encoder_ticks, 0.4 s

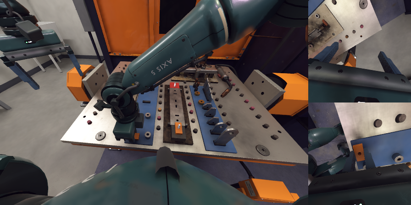R joints 129 -11 -116 105 -54 53 4, 283 100 32, 0 1 -100, 100 2 0, 24. L joints 142 67 -116 109 -64 105 85, 370 334 205, -1 -1 -100, -70 72 0, 110. Torso joints 251. Base. Head 5 45. Camera 110 7 381, 70 6 -71, 9 -100 0
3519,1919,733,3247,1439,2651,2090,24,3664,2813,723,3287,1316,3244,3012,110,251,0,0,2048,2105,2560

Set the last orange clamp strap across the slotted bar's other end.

3456,2038,734,3201,1392,2748,1781,0,3665,2813,723,3288,1316,3244,3012,110,251,0,0,2048,2103,2559
